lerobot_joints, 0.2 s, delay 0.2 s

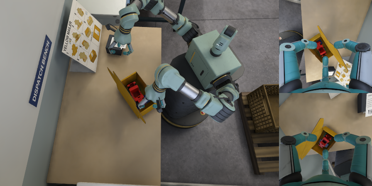R joints 133 34 -97 78 -111 122 -6, 541 -211 339, 32 6 -95, -94 -15 -32, 50, tips 0 -33 134, 28 17 134, -29 16 133. L joints 139 20 -103 71 -108 124 16, 530 140 370, 32 6 -95, 93 19 32, 49, tips 0 33 134, 28 -16 134, -28 -17 133. Torso joints 199. Base. Camera 695 379 1278, -15 -31 -94, -91 41 1
{"right_j1.pos": 132.8, "right_j2.pos": 33.5, "right_j3.pos": -97.0, "right_j4.pos": 77.6, "right_j5.pos": -111.3, "right_j6.pos": 121.7, "right_j7.pos": -5.5, "right_grip.pos": 35, "right_thumb_x.pos": 0.0, "right_thumb_y.pos": -33.4, "right_thumb_z.pos": 134.3, "right_index_x.pos": 28.4, "right_index_y.pos": 16.6, "right_index_z.pos": 134.0, "right_middle_x.pos": -28.8, "right_middle_y.pos": 16.3, "right_middle_z.pos": 133.3, "left_j1.pos": 139.0, "left_j2.pos": 20.4, "left_j3.pos": -103.3, "left_j4.pos": 71.2, "left_j5.pos": -108.1, "left_j6.pos": 124.0, "left_j7.pos": 16.4, "left_grip.pos": 35, "left_thumb_x.pos": 0.0, "left_thumb_y.pos": 32.7, "left_thumb_z.pos": 134.2, "left_index_x.pos": 28.3, "left_index_y.pos": -16.5, "left_index_z.pos": 133.6, "left_middle_x.pos": -28.2, "left_middle_y.pos": -16.6, "left_middle_z.pos": 133.4, "t1.pos": 199.3, "forward.pos": 0.0, "left.pos": 0.0, "turn_left.pos": 0.0}

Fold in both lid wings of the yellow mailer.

{"right_j1.pos": 132.5, "right_j2.pos": 33.8, "right_j3.pos": -97.0, "right_j4.pos": 78.4, "right_j5.pos": -111.2, "right_j6.pos": 121.2, "right_j7.pos": -4.8, "right_grip.pos": 35, "right_thumb_x.pos": 0.0, "right_thumb_y.pos": -33.4, "right_thumb_z.pos": 134.2, "right_index_x.pos": 28.3, "right_index_y.pos": 16.6, "right_index_z.pos": 134.0, "right_middle_x.pos": -29.0, "right_middle_y.pos": 16.5, "right_middle_z.pos": 133.3, "left_j1.pos": 138.5, "left_j2.pos": 20.7, "left_j3.pos": -102.9, "left_j4.pos": 71.8, "left_j5.pos": -108.4, "left_j6.pos": 123.9, "left_j7.pos": 16.9, "left_grip.pos": 35, "left_thumb_x.pos": 0.0, "left_thumb_y.pos": 32.6, "left_thumb_z.pos": 134.2, "left_index_x.pos": 28.3, "left_index_y.pos": -16.6, "left_index_z.pos": 133.5, "left_middle_x.pos": -27.7, "left_middle_y.pos": -16.4, "left_middle_z.pos": 133.7, "t1.pos": 157.2, "forward.pos": 0.0, "left.pos": 0.1, "turn_left.pos": 0.0}
